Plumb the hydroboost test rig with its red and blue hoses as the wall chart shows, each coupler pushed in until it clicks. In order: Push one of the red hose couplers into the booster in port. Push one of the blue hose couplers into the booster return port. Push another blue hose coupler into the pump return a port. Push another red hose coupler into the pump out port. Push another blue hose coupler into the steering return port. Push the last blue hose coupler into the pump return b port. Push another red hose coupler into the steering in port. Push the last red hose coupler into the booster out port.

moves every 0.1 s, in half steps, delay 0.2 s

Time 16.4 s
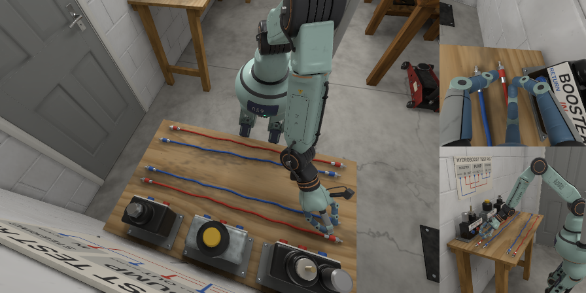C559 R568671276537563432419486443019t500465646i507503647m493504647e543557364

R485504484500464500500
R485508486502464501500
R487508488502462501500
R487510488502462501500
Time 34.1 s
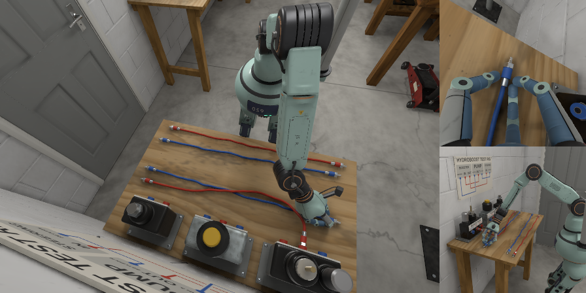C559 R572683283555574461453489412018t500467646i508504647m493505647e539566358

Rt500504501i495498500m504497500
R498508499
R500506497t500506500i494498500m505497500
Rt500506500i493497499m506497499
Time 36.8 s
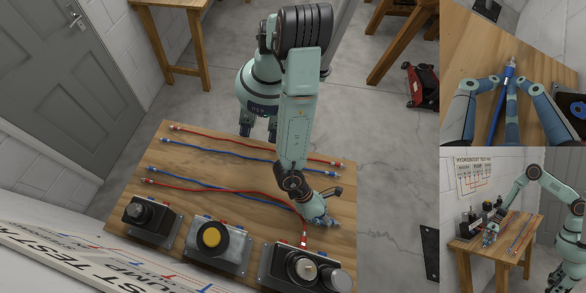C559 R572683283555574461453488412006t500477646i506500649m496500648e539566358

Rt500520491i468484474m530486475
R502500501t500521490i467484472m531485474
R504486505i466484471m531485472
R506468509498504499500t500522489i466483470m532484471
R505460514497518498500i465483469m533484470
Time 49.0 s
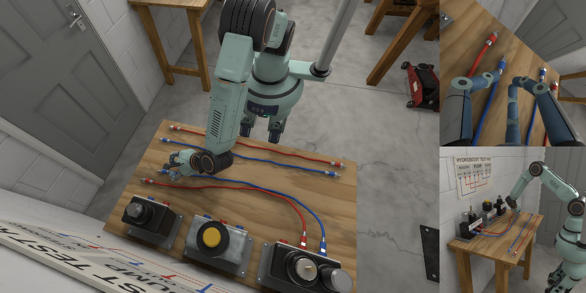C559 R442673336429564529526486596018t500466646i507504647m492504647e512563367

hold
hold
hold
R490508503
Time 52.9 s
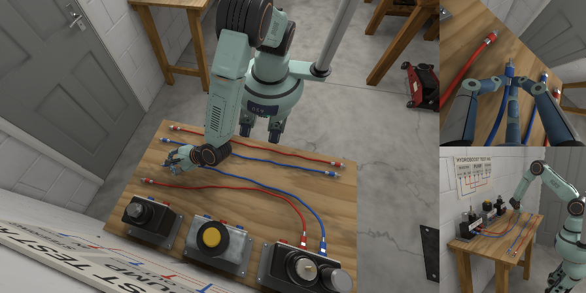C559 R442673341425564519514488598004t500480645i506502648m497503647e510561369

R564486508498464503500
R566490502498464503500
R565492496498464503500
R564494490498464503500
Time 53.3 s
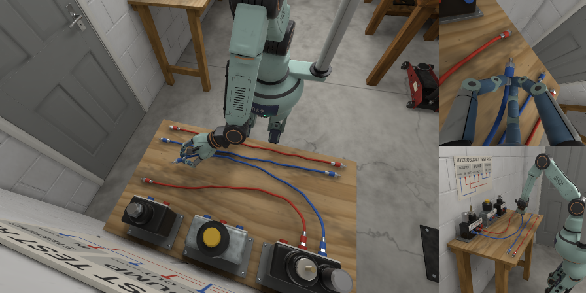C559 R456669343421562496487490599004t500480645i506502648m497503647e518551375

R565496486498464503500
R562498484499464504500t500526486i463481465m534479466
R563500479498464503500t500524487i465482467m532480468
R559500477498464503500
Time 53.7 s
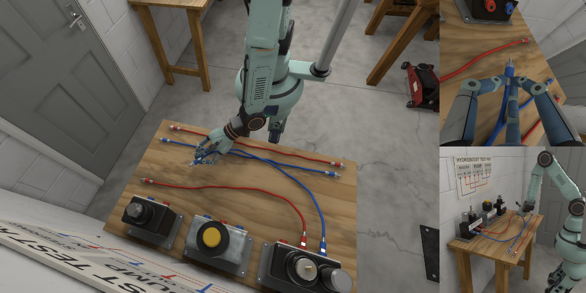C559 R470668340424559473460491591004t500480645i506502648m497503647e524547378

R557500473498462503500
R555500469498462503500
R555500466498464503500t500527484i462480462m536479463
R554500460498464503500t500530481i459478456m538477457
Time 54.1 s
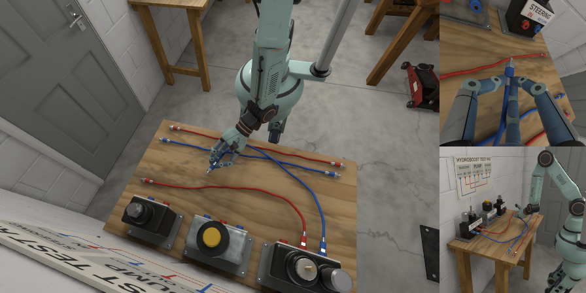C559 R484667334433556452437491577004t500480645i506502648m497503647e528546377

R552500454498464503500t500533478i457477450m540476451
R552502439499472502500
R556502424499482502500
R552502416t500530481i459478456m538477457
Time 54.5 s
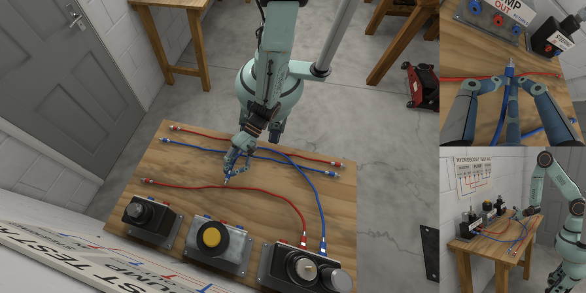C559 R496667324447554435419490558004t500481645i506502648m497503647e531547375

R543504415t500529482i460478457m538477458
R523508425t500525486i464481465m534479466
R508510439t500528483i461479459m537478460
R499508454t500532480i458478453m539476454
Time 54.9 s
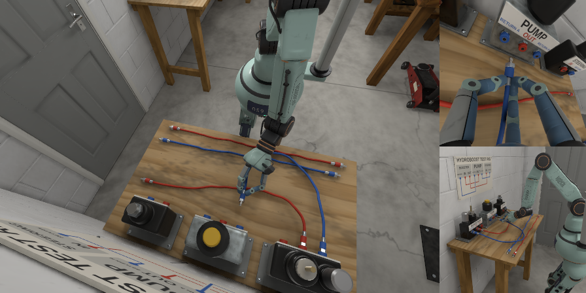C559 R507668306450554432416489554004t500480645i506502648m497503647e538550371

R494504471t500533478i457477450m540476451
R495502486t500531480i458478454m539477455
R498500496t500526485i463480463m535479464
Rt500524487i465481467m532480468
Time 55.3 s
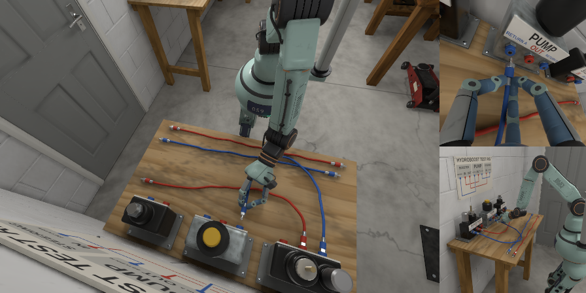C559 R506670297450554432416489554004t500481645i506502648m497503647e538554367

R500500500
hold
hold
hold
R499498494507500498500
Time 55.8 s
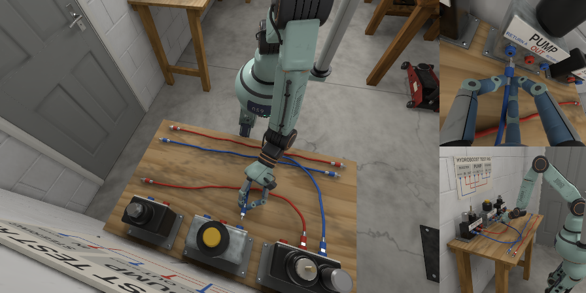C559 R506670297450554432416489553004t500480645i506502648m497503647e538554367

R498496486515502494500
R498496486515502494500t500526486i463481465m534479466
R498498489511500496500t500529483i460479459m537478460
Rt500524487i465482467m533480468
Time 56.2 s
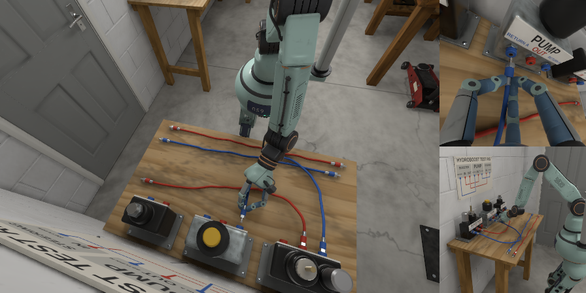C559 R506670295451559436416488553004t500480645i506502648m497503647e538553368

hold
hold
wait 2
R500500497500502500500
R498500493500504500500
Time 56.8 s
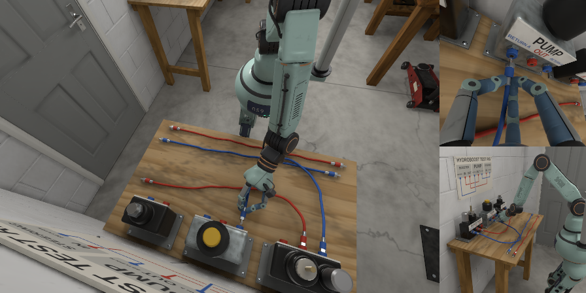C559 R506670294452562438416487553004t500480645i506502648m497503647e537552369

R497500490
R496500489
R496498489
R498498493
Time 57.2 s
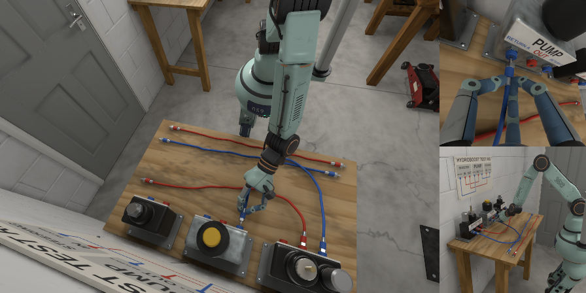C559 R505670293451562439417487554004t500480645i506502648m497503647e538552369

Rt500527484i462480461m536478462
Rt500530481i459478456m538477457
Rt500533478i457477450m540476451
hold
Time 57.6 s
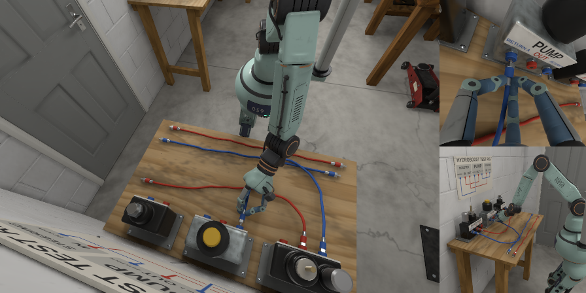C559 R505670292451562439417487554004t500480645i506502648m497503647e537553368

R496500495
R496500489
R494500485
R491500481
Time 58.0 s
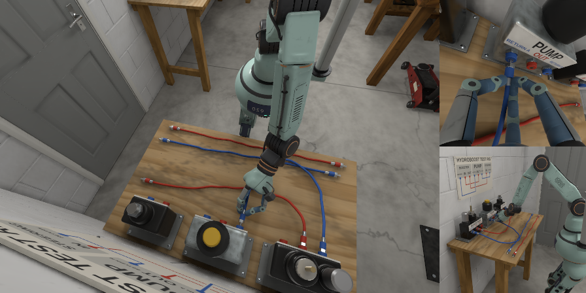C559 R505670292451562439417487554004t500481644i506502648m497503647e537553368

R493500482
R491500478
R489500474
R487500470
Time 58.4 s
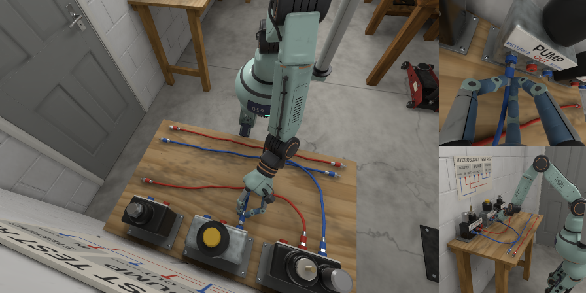C559 R505670291451563439417487554004t500481644i505503647m497503647e537553368

R489502472
Rm541475450
hold
hold
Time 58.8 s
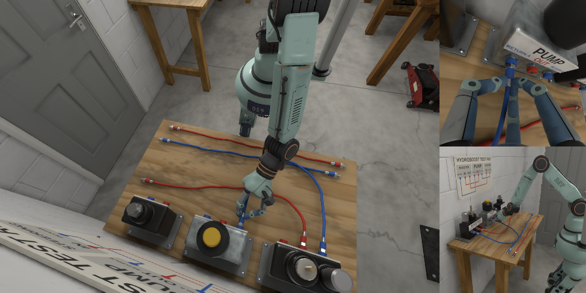C559 R504670289451563439417487553004t500482644i505503647m496504647e537554367

R491502481t500531480
R494502491
R497500498
R499500504
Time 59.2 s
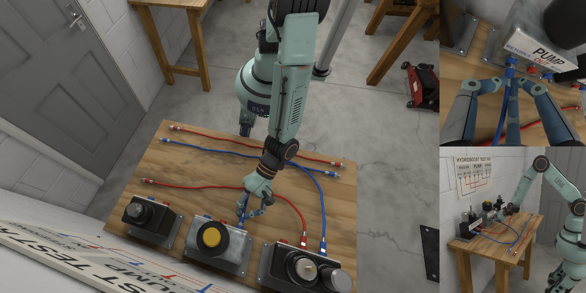C559 R504670289451563439416487553004t500482644i505503647m496504647e537554368

Rt500532479
hold
hold
Rt500499497i484492488m514490488
Rt500481499i501502499m496501500
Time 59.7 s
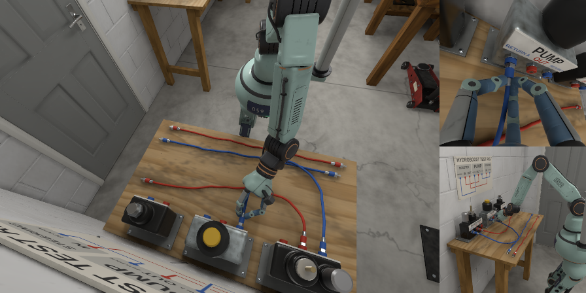C559 R504670290451562439417487554004t500481644i506502648m497503647e537553368

R500500503t500483498
Rt500481498
Rt500494502
Rt500502504
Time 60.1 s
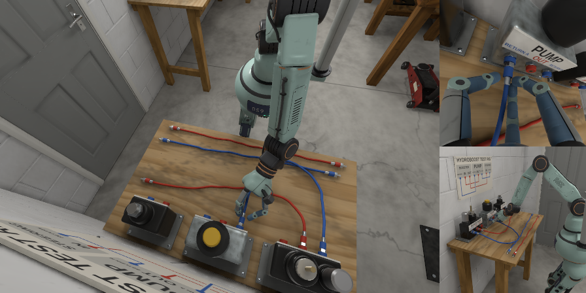C559 R504670290451562439417487554018t500466643i507503647m493504647e537553368

Rt500506504
hold
hold
hold
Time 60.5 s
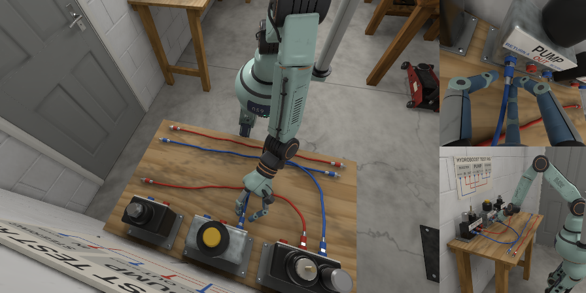C559 R504670290451562439417487554019t500465646i507504647m492504647e537553368

hold
R494484511
R485468524500502500500
R468466533500512500500
R454472538501522498500
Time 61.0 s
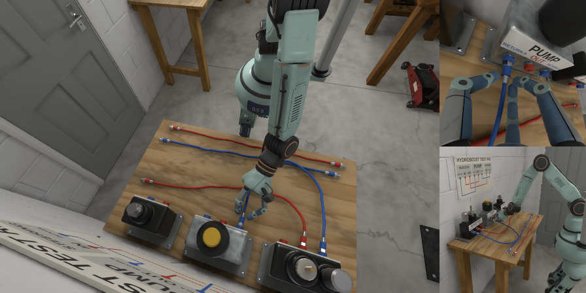C559 R503667292451562439417487554018t500466646i507504647m492504647e537552369

R447482538501530498500
R447490535500534500500
R446494532502536501500
R446496532502538501500
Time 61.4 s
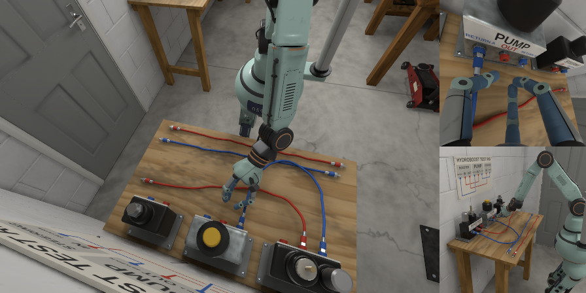C559 R493662300441563449428488568018t500466646i507504647m492504647e535547374

R445498531501538498500
R444498528501536498500
R441500529500536500500
R440502528500538500500
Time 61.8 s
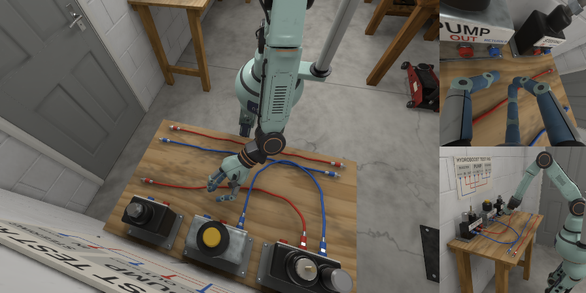C559 R481661307430563467449488585018t500466646i507504647m492504647e532548374

R441502526500538500500
R441504526502536501500
R439504525502536501500
R441506523501536498500
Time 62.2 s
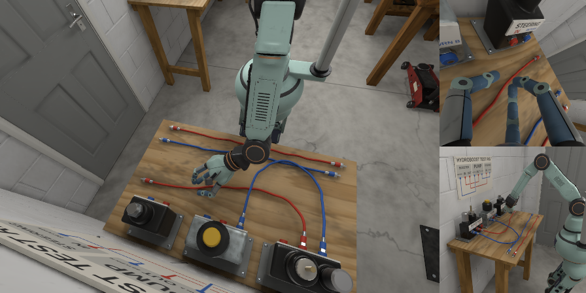C559 R467662314424564488475488596018t500466646i507504647m492504647e528551372

R441508523501536498500
R438510524500536500500
R439512522500536500500
R440516520500536500500
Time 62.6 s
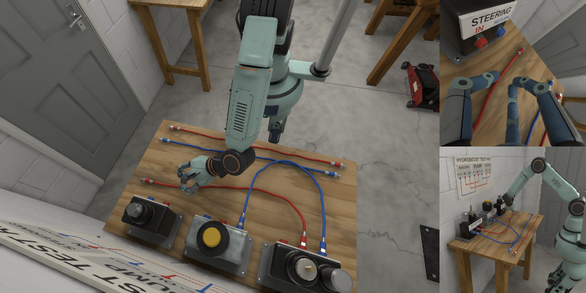C559 R454663320424564510502487599018t500466646i507504647m492504647e521557368

R440518518500536500500
R439520519500536500500
R440524518502528501500
R441528516502522501500
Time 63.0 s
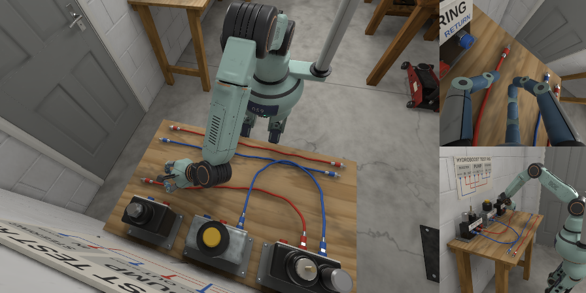C559 R440667325430565531529487595018t500466646i507504647m492504647e513566364

R450528513500512500500
R463524510
R481514506499500502500
hold
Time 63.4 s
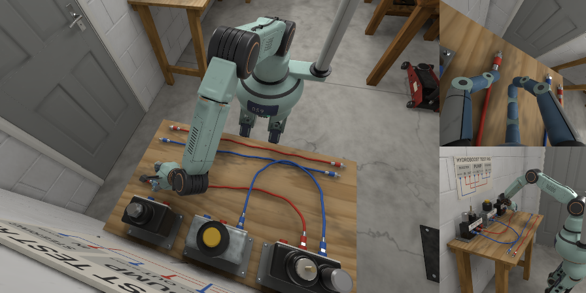C559 R429673328436565541542486590018t500466646i507504647m492504647e504577362

hold
hold
hold
R487506498500498500500
R475512494500496500500
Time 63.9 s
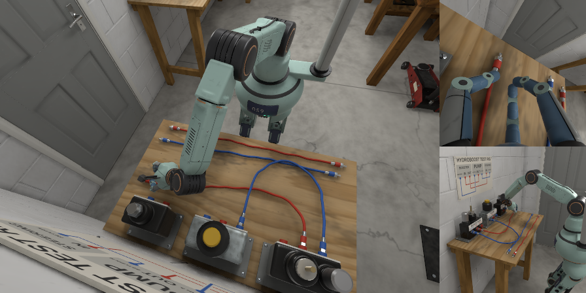C559 R427674329435564540542487590018t500466646i507504647m492504647e502579362

R472520494500494500500
R475526494500494500500
R482528494
R491526496
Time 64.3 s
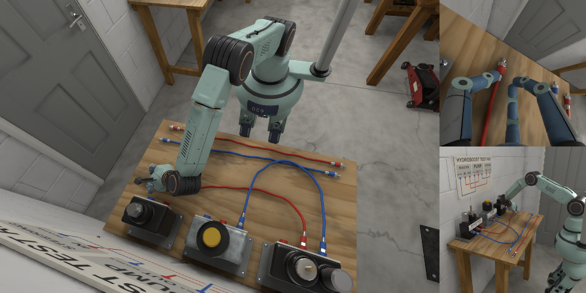C559 R422677328434564538540486591018t500466646i507504647m492504647e500582361

R497522498500498500500
R498516499
R500510500
hold
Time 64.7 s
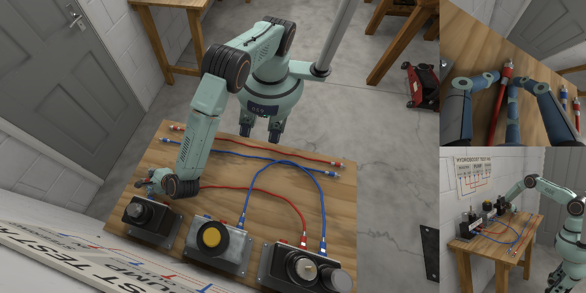C559 R420683327433564538538486591018t500466646i507504647m492504647e498587360

Rt500500501m500499500
Rt500501501m500498499
Rt500504501i496498500m503497500
Rt500505500
Rt500506500
Rt500507499
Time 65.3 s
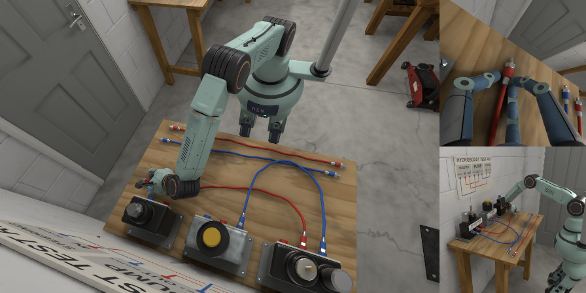C559 R420683327433564537538487592016t500468647i507504647m493503647e498587360

hold
Rt500506500
Rt500505500
Rt500501500i495499498m502499499
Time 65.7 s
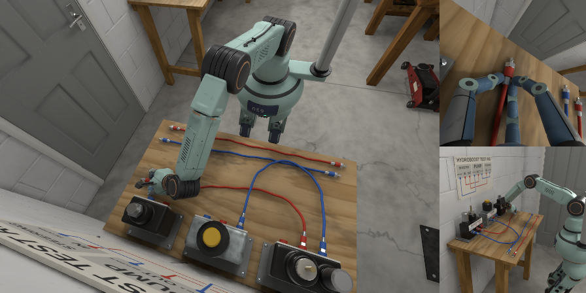C559 R420683327433564537538487591010t500475646i508503648m495502647e498587360

Rt500513494i478489485m519489486
R499502502t500527484i464481466m533481468
Rt500535476i457477449m541477451
Rt500534477i457477450m541477451
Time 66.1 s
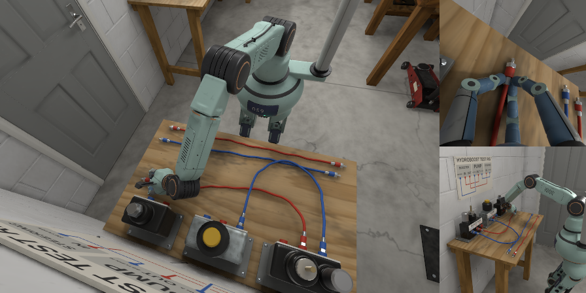C559 R420683327433564537538486591006t500478646i506502648m495502647e498587360

Rt500529482i461479459m538479460
Rt500523488i466481468m533481469
hold
hold
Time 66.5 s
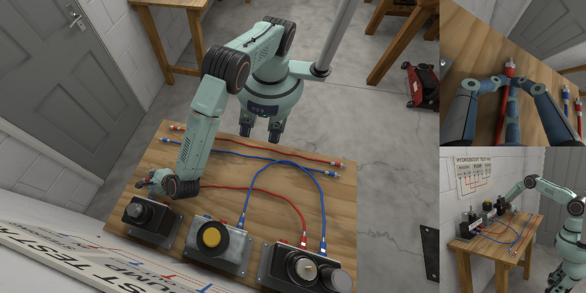C559 R420683327433564538538486591004t500480644i505502647m496502647e498588360

R504484505m533481469
R509466514500498500500
R520458530499490502500
R532458541499482502500
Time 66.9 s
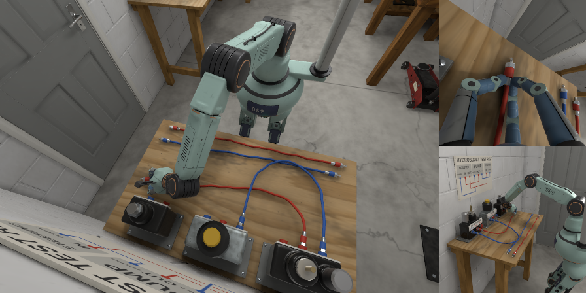C559 R421681328433564537538486591004t500480645i505502647m496502647e498586360

R541464545500474500500
R544472545502466501500
R548478543502464501500
R555482540500464500500
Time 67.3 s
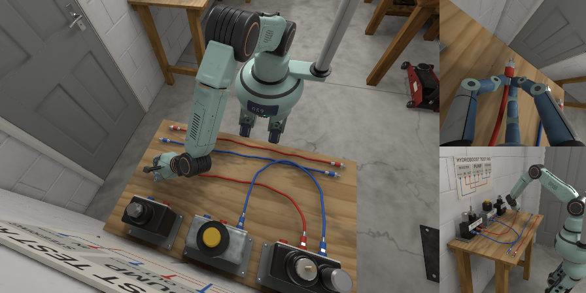C559 R428673336427564525523487597004t500480645i505502647m496502647e503569367

R558486533500464500500
R563488526500464500500t500525486i464481465m535480466
R564490518500464500500i465481466m534481467
R564494510500464500500i464481465m535480466
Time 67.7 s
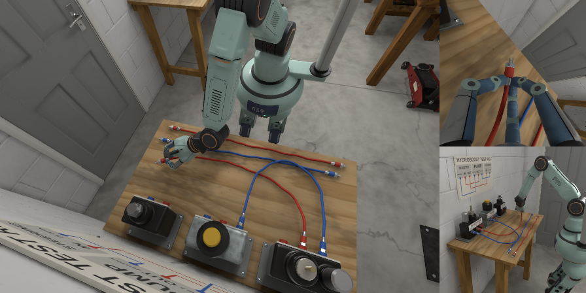C559 R440669344423563504494488599004t500480645i505502647m496502647e510554376

R563496502500464500500i465481466m534481467
R565496496500462500500t500523488i466482468m533481469
R563496489499464502500
R562498484499464502500t500525486i464481465m535480466
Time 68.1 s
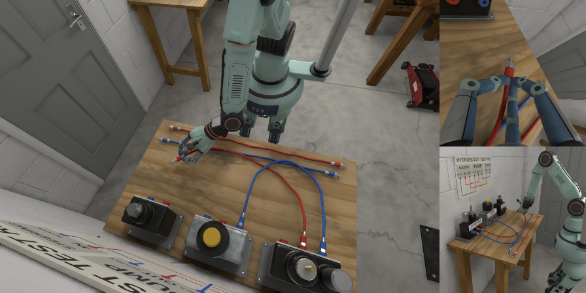C559 R454667345424563482467488594004t500480645i505502647m496502647e516547381

R561500478500462500500i465481466m534480467
R559500474500462500500t500527485i463480462m536479463
R557500470500462500500t500530482i460478456m539478457
R553500465499464502500t500533479i458477450m541477451
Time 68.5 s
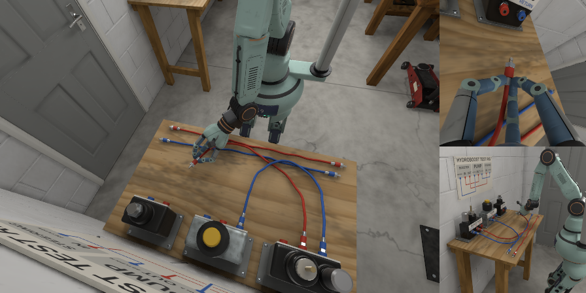C559 R468667340432562461443488581004t500480645i505502647m496502647e520544383

R550498460499464502500
R549500454500464500500t500529482i460478456m539478457
R552500439500472500500t500532479i458477450m541476451
R556502424498480499500
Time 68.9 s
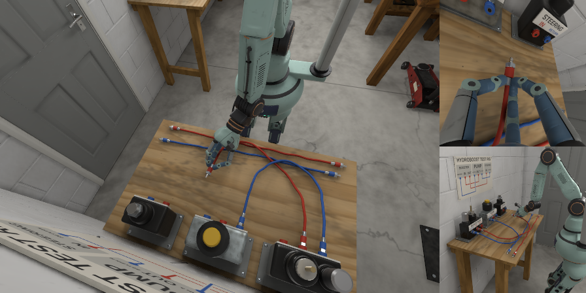C559 R481667332445561444423487562004t500480644i505502647m496502647e522543383

R550502415t500528483i462479459m538478460
R539504414t500526485i463479462m536479463
R523506422i463480463m536479464
R509510437i463480462m536479463
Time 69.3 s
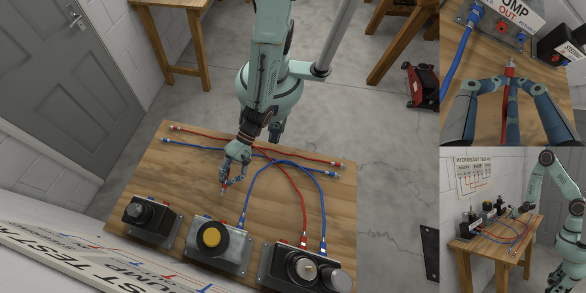C559 R492667315452561437416487552004t500480644i505502647m496502647e527545379

R498508456t500529482i460478456m539478457
R494504471t500532479i458477450m541476451
R495502486t500528483i461479459m538478460
R498502496t500523488i466481468m533481469
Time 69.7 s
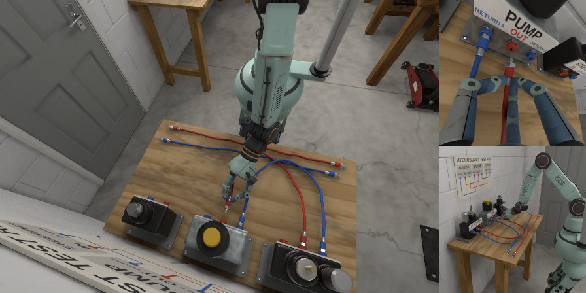C559 R494669302452561437416488553004t500480644i505502647m496502647e530549373

hold
hold
hold
R499500494503500500500
